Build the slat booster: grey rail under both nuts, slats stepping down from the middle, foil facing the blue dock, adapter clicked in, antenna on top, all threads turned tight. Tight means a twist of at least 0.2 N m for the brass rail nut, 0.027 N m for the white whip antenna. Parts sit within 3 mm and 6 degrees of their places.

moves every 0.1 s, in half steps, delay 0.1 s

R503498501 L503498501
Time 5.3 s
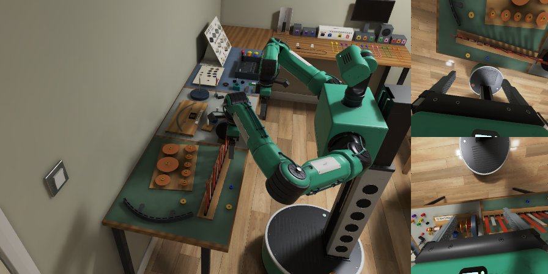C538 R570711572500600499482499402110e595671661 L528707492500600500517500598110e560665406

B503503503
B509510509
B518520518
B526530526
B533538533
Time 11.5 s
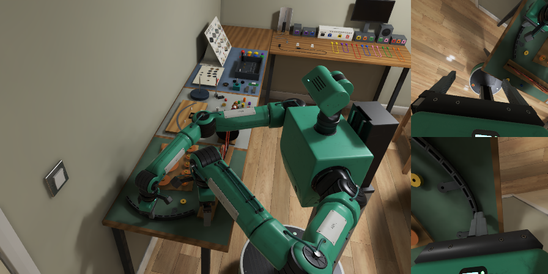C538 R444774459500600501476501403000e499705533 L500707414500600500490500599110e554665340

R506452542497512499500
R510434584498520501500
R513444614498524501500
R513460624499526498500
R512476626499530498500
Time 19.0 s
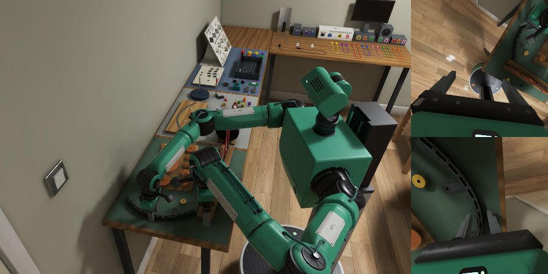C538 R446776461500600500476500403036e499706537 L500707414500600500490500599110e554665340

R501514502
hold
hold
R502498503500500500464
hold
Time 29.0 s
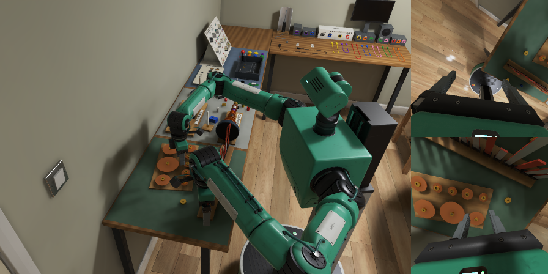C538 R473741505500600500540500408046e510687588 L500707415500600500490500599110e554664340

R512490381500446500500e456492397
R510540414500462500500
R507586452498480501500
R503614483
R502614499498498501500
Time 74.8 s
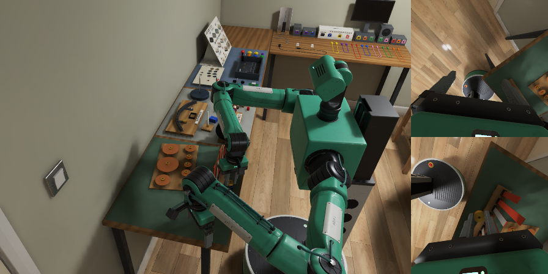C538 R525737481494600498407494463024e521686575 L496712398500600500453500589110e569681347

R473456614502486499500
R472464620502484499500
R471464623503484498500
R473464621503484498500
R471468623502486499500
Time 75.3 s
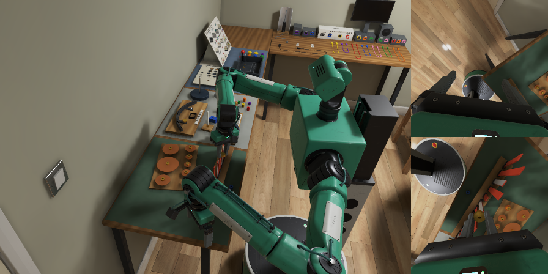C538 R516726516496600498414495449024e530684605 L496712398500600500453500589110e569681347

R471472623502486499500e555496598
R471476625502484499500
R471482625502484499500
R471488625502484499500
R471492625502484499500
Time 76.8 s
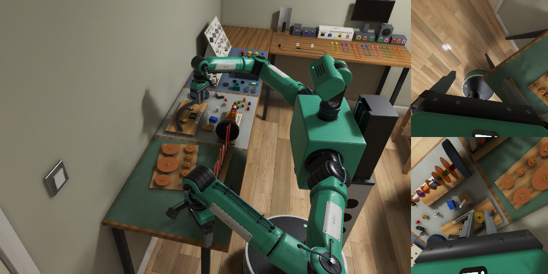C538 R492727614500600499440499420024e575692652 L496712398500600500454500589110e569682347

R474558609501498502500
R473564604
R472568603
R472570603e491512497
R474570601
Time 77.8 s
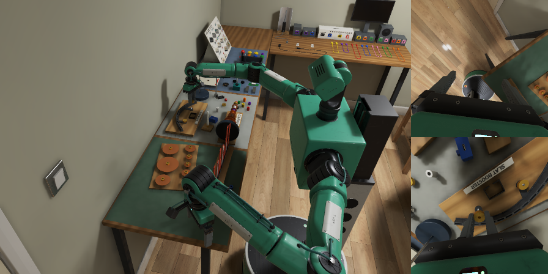C538 R479760666500600499441499419024e572702651 L495712398500600500454500589110e569682347

R498504504
hold
hold
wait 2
R501496497
R502496496
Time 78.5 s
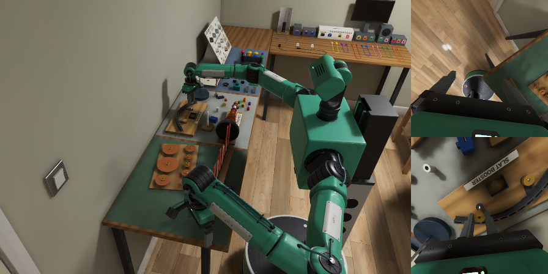C538 R478761666499600500441499420024e571702650 L496712398500600500453500589110e569682347

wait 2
R502498499
hold
R502506499
R503520498
R503530498
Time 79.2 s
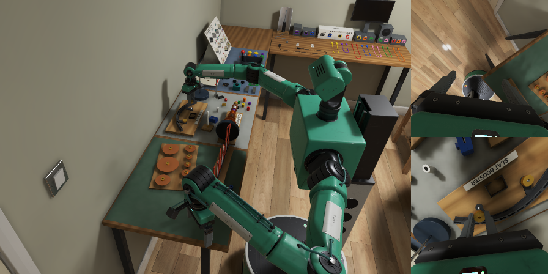C538 R479762666499600500441499420024e571703650 L496712398500600500454500589110e569682347

R503530501
R503522501
R501512502
R500508500
R500508500
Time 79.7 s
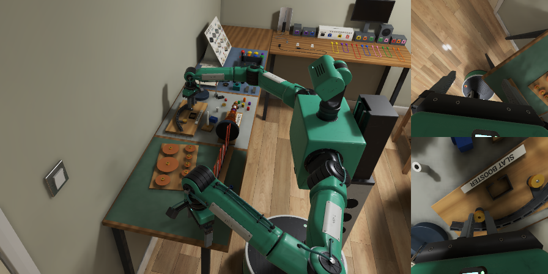C538 R479768666499600500441499420024e571705650 L496712398500600500454500589110e569682347

R502512499
R503512498
R503510498
hold
hold
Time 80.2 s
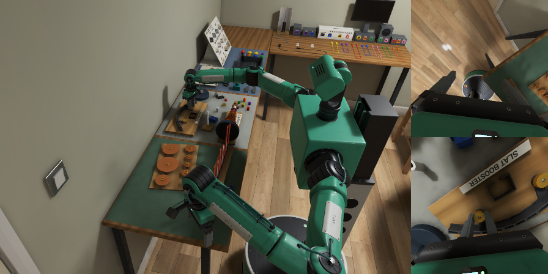C538 R479771666499600500441500420024e571706650 L496712398500600500454500589110e569682347

hold
R502502499498548501500
R502502499498598501500
R502502499500618500500
R501500497500620500500
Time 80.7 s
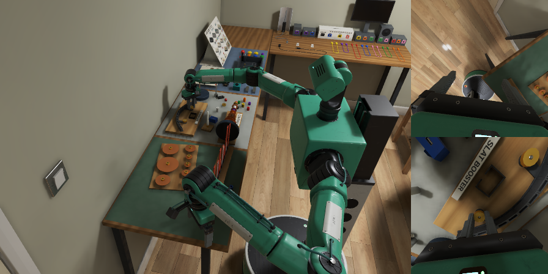C538 R479771666499600500403500475024e571707649 L496712398500600500454500589110e569682347

R501500497498620501500
R501500497498620501500
R501500497500620500500
R501500497500620500500e495494496
R499500498501620502500
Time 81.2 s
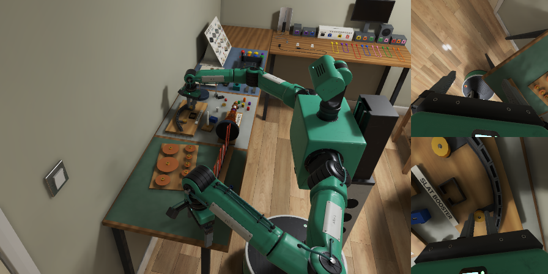C538 R479771666500600500426500568024e570707649 L496712398500600500454500589110e569682347

R499500498501620502500
R499500498501618502500
R499500498501620502500
R499500498501620502500
R499500498501620502500
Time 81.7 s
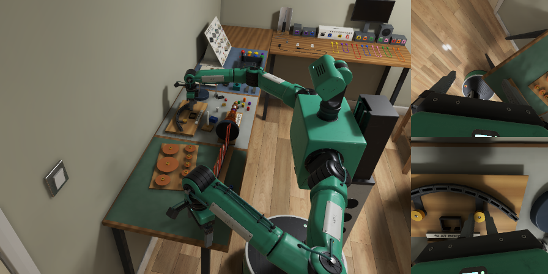C538 R479771666500600500538500592024e570707649 L496712398500600500454500589110e569681347

R499500498501620502500
R500500500500620500500
R500500500500620500500
R500500500501620502500
R500500500500620500500
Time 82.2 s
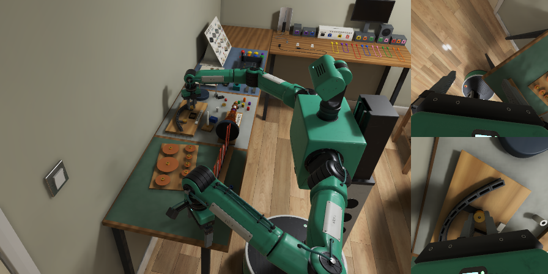C538 R479772666500600500598500518024e571708649 L496712398500600500453500589110e569681347

R500500500500620500500
R500500500500620500500e491494497
R500500500500620500500
R500500500500618500500
R500500500500610500500
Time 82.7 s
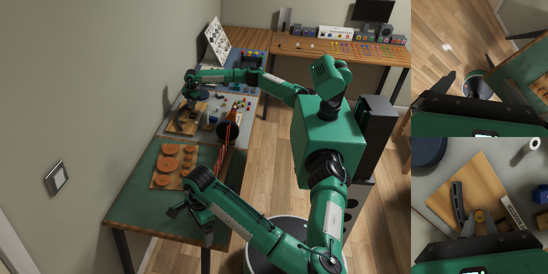C538 R479772666500600499551500414024e570707649 L496712398500600500454500589110e569682347

R500500500500570500500
hold
hold
hold
R502500499500500500510
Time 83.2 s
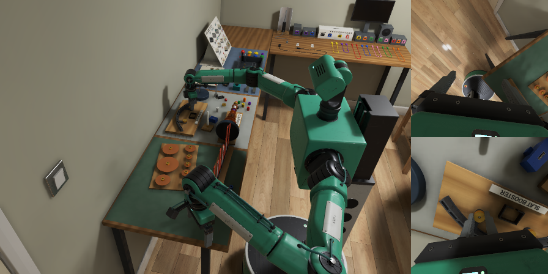C538 R479772666500600499532499405025e570708649 L496712398500600500454500589110e569682347

R502500499500500500509
hold
hold
R503496501500474500500
R503496501500426500500
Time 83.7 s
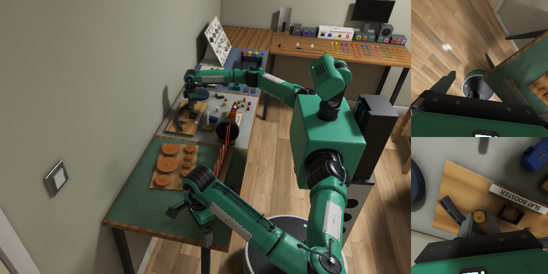C538 R478772666500600499539499408033e570708649 L496712398500600500453500589110e570682347

R502496499500394500500
R502498499500386500500
R502498499500384500500
R502498499500384500500
R502498499501382502500
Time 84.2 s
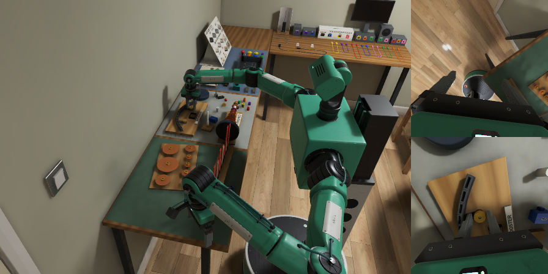C538 R479772666501600500599499487033e570708649 L496712398500600500454500589110e569682347

R502498499501382502500
R503496501500384500500
R503496501500384500500
R500498500500384500500
R502498499500384500500
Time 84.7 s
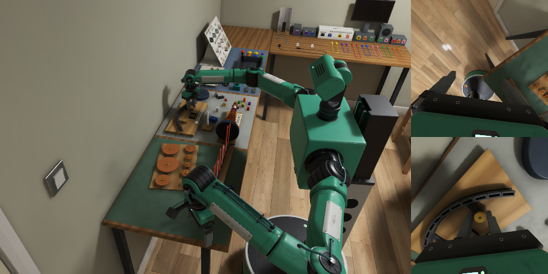C538 R478772666500600500557500582033e570708649 L496712398500600500454500589110e569682347

R502498499500384500500
R503498501500384500500
R503498501500384500500e496494498
R502498499500384500500
R502496499500384500500
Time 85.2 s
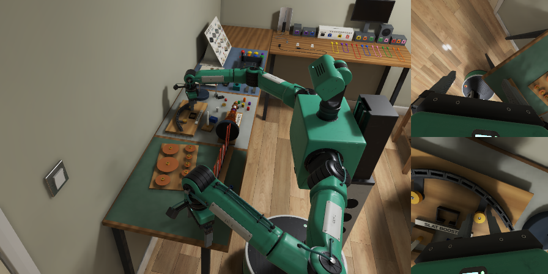C538 R478772666499600501445499583033e571707649 L496712398500600500454500589110e569681347

R502498499499382498500
R503498501499382498500
R502498499500384500500
R502498499500384500500
R503498498500384500500
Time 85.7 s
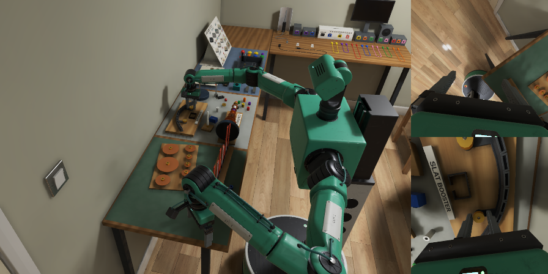C538 R478771666499600500401499489033e570707649 L496712398500600500454500589110e569681347

R503498498500384500500
R503498501500384500500
R503498501500408500467
R502498499500456500500
hold
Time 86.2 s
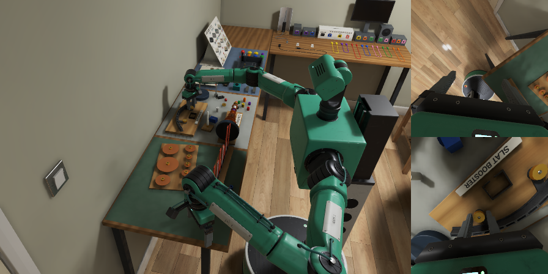C538 R479771666499600500434499425026e571707650 L496712398500600500454500589110e569681347

hold
R501498497500526500500
R502498499500572500500
R500498500500606500500e492496496
R499498498500616500500
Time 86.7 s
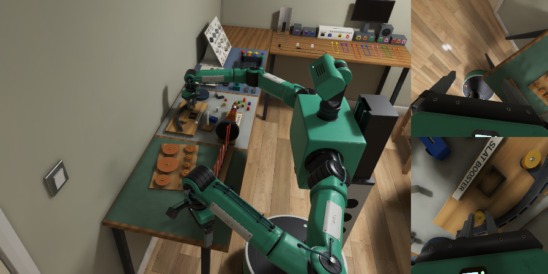C538 R479772666500600500408500461026e571707649 L496712398500600500454500589110e569682347

R499498498500616500500
R499498498500616500500
R499498498500618500500
R499498498501618502500
R499498498501618502500
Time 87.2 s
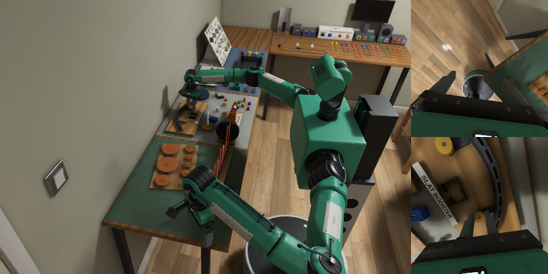C538 R479772666500600500430500572026e570707649 L496712398500600500454500589110e569682347

R499498498501618502500
R499498498501618502500
R499498498501618502500
R499498498501618502500e491496497
R499498498501616502500
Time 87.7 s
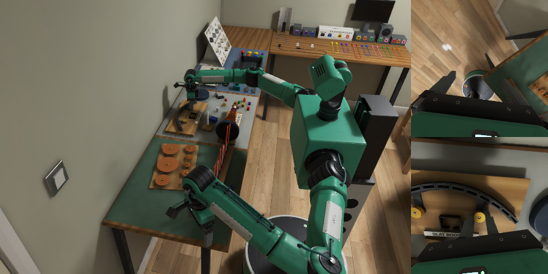C538 R479772666500600500521500598026e570707649 L496712398500600500454500589110e569682347

R499498498501616502500
R499498498501618502500
R499498498502618499500
R500498500502618499500
R499498498501618502500
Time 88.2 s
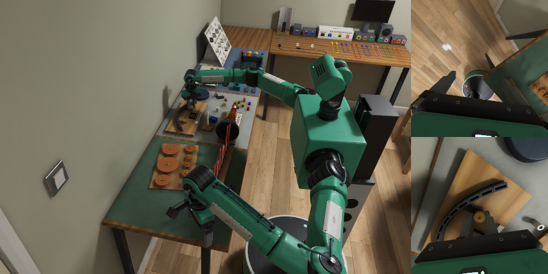C538 R479772666500600500599500516026e570708649 L496712398500600500454500589110e569681347

R500498500501618502500
R500498500500618500500
R500498500500616500500
R499498498500616500500
R499498498500618500500e495496496
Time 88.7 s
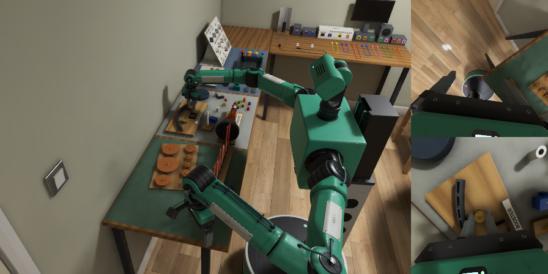C538 R479772666500600499568499427026e570708649 L496712398500600500454500589110e569681347

R499498498500592500500
R500498500500546500500
hold
hold
R500498500501500502510
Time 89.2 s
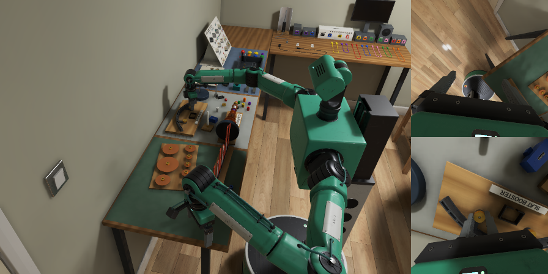C538 R479772666500600499532499405026e570708649 L496712398500600500453500589110e569682347

R499498498501498502507
hold
R503498501500500500500
R503498501500492500500
R503498501500452500500
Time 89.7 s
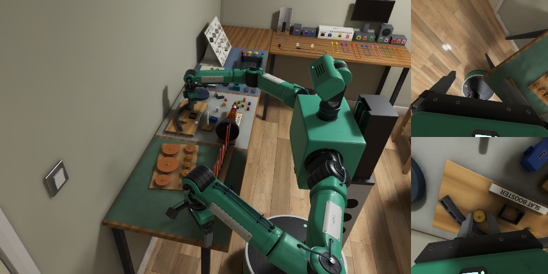C538 R478772666500600500535500406033e570708649 L496712398500600500453500589110e569682347

R502498499500408500500
R502498499500388500500
R502496499500384500500
R503496501500384500500
R503498501500384500500
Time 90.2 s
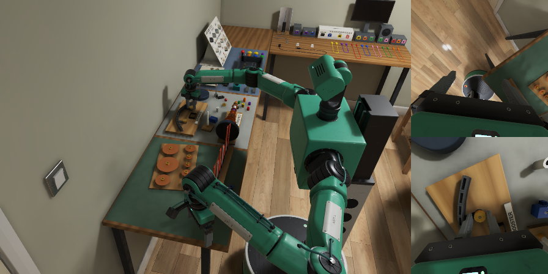C538 R478772666500600500599500487033e570708649 L496712398500600500454500589110e569682347

R503498501500384500500
R502498499500384500500
R502498499500382500500
R502498499498382501500
R502498499498384501500
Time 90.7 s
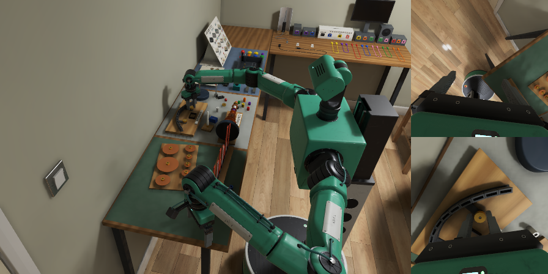C538 R478772666500600500565500576033e570708649 L496712398500600500454500589110e569682347

R503498501500384500500
R503498501500384500500e493494497
R502498499500384500500
R502496499500384500500
R502498499500384500500
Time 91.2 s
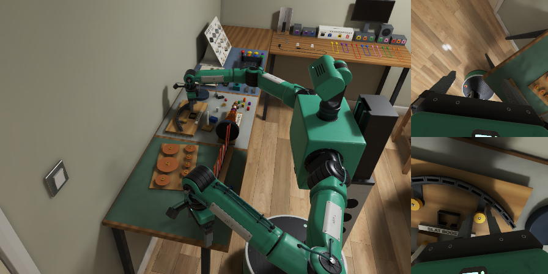C538 R478772666500600500463500593033e570707649 L496712398500600500454500589110e569682347

R503498501498384501500
R503498501498384501500
R502498499500384500500
R502498499500384500500
R503498498500382500500
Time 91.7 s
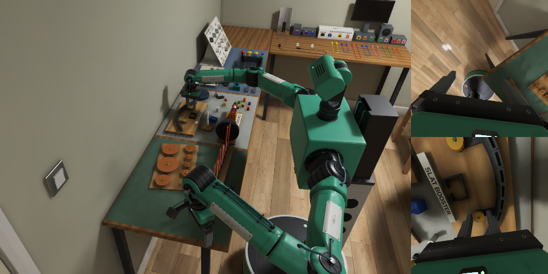C538 R478772666499600500401499511033e570707649 L496712398500600500454500589110e569682347

R503498498500382500500
R502498499500384500500
R502498499500392500467
R502498499500432500500
R503498501500476500500
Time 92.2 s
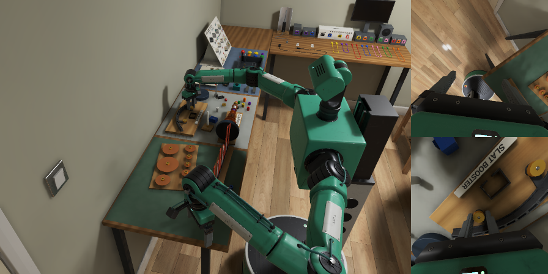C538 R479772666499600500433499426024e571707649 L496712398500600500454500589110e569682347

R502498499500496500500
R502498499500508500500e491494497
R501498497500548500500
R501498497500592500500
R501498497500614500500
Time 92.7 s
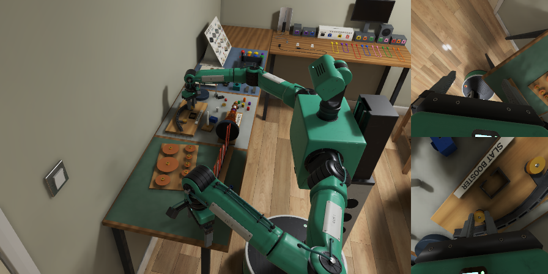C538 R479772666499600500413499451024e571706649 L496712398500600500454500589110e569681347

R501498497500618500500
R499498498500618500500
R499498498500618500500
R499498498500618500500
R499498498500618500500
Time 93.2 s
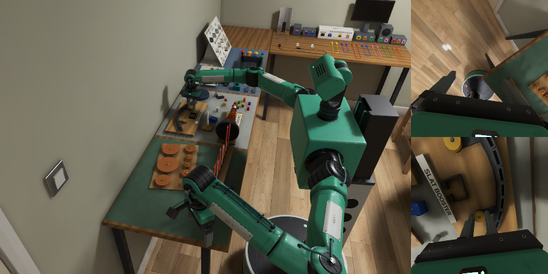C538 R479772666500600500423500564024e570707649 L496712398500600500454500589110e569681347

R499498498501618502500
R499498498501618502500e493498497
R499498498501618502500
R499498498501616502500
R499498498501618502500
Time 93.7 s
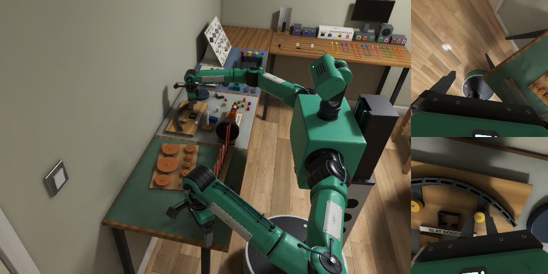C538 R479772666500600500510500600024e570707649 L496712398500600500454500589110e569681347

R499498498501618502500
R499498498502618499500
R499498498502618499500
R499500498501618502500
R500500500501618502500e492496498
